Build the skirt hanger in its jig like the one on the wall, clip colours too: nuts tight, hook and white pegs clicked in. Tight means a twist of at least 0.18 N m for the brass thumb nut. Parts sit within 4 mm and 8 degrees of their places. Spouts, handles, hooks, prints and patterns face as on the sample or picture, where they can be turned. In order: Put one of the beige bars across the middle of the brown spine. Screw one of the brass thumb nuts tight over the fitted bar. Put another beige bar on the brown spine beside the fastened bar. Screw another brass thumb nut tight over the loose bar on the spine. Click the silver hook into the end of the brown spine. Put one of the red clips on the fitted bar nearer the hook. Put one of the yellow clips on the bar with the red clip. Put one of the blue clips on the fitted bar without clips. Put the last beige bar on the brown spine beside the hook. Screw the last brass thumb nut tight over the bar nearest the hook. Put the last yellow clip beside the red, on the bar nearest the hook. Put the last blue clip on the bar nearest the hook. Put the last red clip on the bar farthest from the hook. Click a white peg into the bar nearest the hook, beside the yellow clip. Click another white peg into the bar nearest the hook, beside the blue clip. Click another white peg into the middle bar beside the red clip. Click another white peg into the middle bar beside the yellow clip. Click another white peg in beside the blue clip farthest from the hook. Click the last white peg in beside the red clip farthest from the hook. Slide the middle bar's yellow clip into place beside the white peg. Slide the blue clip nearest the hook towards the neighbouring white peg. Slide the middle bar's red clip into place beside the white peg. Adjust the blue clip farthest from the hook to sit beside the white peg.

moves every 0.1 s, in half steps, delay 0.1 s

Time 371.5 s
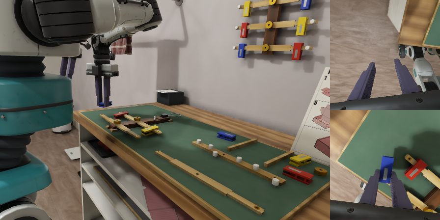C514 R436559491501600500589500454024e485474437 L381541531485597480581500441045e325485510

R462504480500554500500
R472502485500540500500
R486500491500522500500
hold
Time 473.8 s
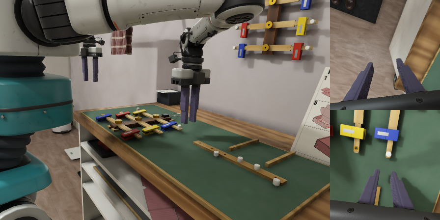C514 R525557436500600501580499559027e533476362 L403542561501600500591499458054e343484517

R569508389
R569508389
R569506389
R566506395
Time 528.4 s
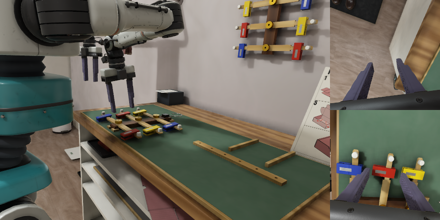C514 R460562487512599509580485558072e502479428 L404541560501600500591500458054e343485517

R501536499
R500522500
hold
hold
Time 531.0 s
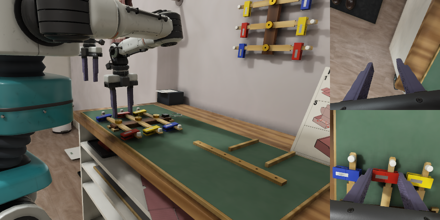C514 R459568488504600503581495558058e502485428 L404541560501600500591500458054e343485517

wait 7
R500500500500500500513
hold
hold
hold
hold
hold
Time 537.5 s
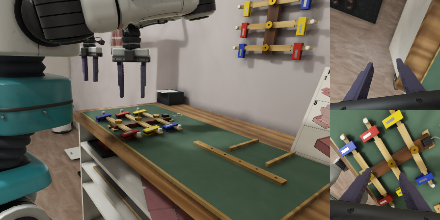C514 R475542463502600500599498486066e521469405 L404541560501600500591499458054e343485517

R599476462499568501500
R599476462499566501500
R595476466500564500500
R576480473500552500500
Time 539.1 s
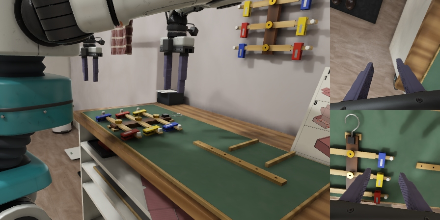C514 R510533451499600500557500418066e530467378 L404541560500600500591500458054e343485517

hold
hold
hold
hold
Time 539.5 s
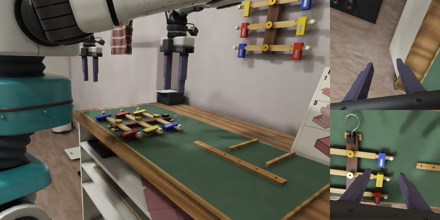C514 R510533451499600500557500418066e530467378 L404541560501600500591500458054e343485517

done
